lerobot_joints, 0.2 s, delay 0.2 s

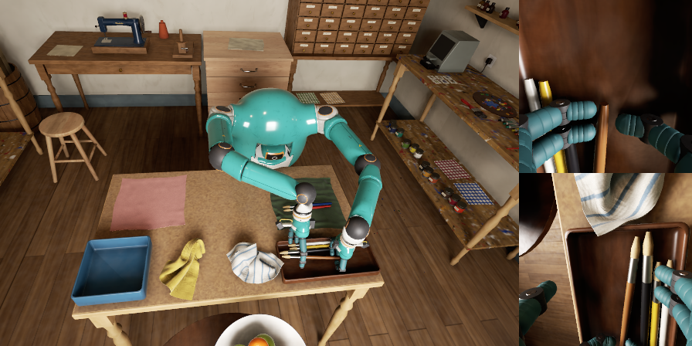R joints 128 34 -88 68 -88 78 62, 643 6 86, 27 0 -96, -96 1 -27, 101, tips 0 -59 145, 12 58 147, -12 59 146. L joints 112 42 -77 51 -82 93 28, 642 162 10, -13 -2 -99, 99 -10 -13, 17, tips 0 18 129, 12 -16 131, -12 -16 131. Torso joints 370. Base. Camera 1189 -264 1000, -71 14 -69, 13 99 7
{"right_j1.pos": 128.2, "right_j2.pos": 34.1, "right_j3.pos": -87.8, "right_j4.pos": 67.8, "right_j5.pos": -87.9, "right_j6.pos": 78.4, "right_j7.pos": 62.5, "right_grip.pos": 80, "right_thumb_x.pos": 0.0, "right_thumb_y.pos": -59.5, "right_thumb_z.pos": 145.4, "right_index_x.pos": 11.5, "right_index_y.pos": 58.1, "right_index_z.pos": 146.7, "right_middle_x.pos": -11.5, "right_middle_y.pos": 58.8, "right_middle_z.pos": 146.3, "left_j1.pos": 112.3, "left_j2.pos": 42.1, "left_j3.pos": -77.0, "left_j4.pos": 50.7, "left_j5.pos": -82.5, "left_j6.pos": 93.5, "left_j7.pos": 27.7, "left_grip.pos": 13, "left_thumb_x.pos": 0.0, "left_thumb_y.pos": 17.6, "left_thumb_z.pos": 129.2, "left_index_x.pos": 11.5, "left_index_y.pos": -16.2, "left_index_z.pos": 130.6, "left_middle_x.pos": -11.5, "left_middle_y.pos": -16.3, "left_middle_z.pos": 130.5, "t1.pos": 370.5, "forward.pos": 0.0, "left.pos": 0.0, "turn_left.pos": 0.0}

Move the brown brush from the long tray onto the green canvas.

{"right_j1.pos": 128.2, "right_j2.pos": 34.1, "right_j3.pos": -87.8, "right_j4.pos": 67.8, "right_j5.pos": -87.9, "right_j6.pos": 78.4, "right_j7.pos": 62.5, "right_grip.pos": 80, "right_thumb_x.pos": 0.0, "right_thumb_y.pos": -59.1, "right_thumb_z.pos": 145.1, "right_index_x.pos": 11.5, "right_index_y.pos": 57.8, "right_index_z.pos": 146.8, "right_middle_x.pos": -11.5, "right_middle_y.pos": 58.4, "right_middle_z.pos": 146.3, "left_j1.pos": 112.3, "left_j2.pos": 41.2, "left_j3.pos": -77.1, "left_j4.pos": 49.3, "left_j5.pos": -82.4, "left_j6.pos": 93.7, "left_j7.pos": 26.9, "left_grip.pos": 13, "left_thumb_x.pos": 0.0, "left_thumb_y.pos": 17.6, "left_thumb_z.pos": 129.1, "left_index_x.pos": 11.5, "left_index_y.pos": -16.1, "left_index_z.pos": 130.7, "left_middle_x.pos": -11.5, "left_middle_y.pos": -16.4, "left_middle_z.pos": 130.8, "t1.pos": 370.5, "forward.pos": 0.0, "left.pos": 0.0, "turn_left.pos": 0.0}
